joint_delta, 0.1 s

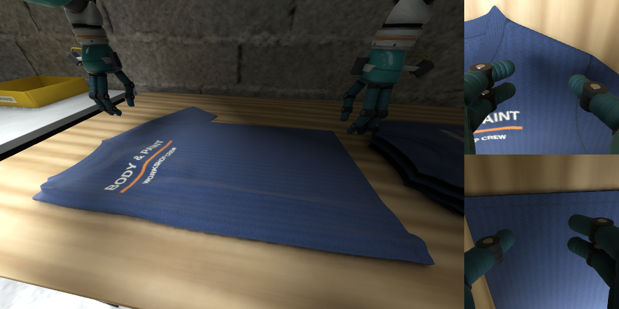R joints 80 51 -74 69 89 -81 -141, 563 -251 87, 0 1 -100, -100 7 0, 49, tips 0 -34 145, 12 32 147, -12 32 146. L joints 80 47 -69 40 -92 84 4, 609 365 89, -1 1 -100, 100 -8 -1, 49, tips 0 34 145, 12 -32 146, -12 -32 146. Torso joints 486. Base. Head 5 38. Camera 194 7 255, 79 7 -61, 9 -100 0

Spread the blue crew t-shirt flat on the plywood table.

R493499522501485488501501t500500500i500500500m500500500 L502510498517502495509501t500500500i500500500m500500500 T497 E499500
